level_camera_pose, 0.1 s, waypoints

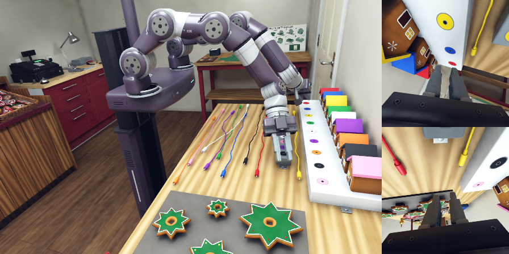R 237 422 606, -4 74 -67, 99 -5 -12, 21. L 482 401 1038, 57 66 49, -78 24 58, 20. Base. Camera 1359, -5 43 90, 99 11 0
R559606401496574433599495488021 L621600510557566549422524558020 B500500500

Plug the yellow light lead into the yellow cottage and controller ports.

R573608404492570430597489477021 L615609520539570560411511545020 B500499500
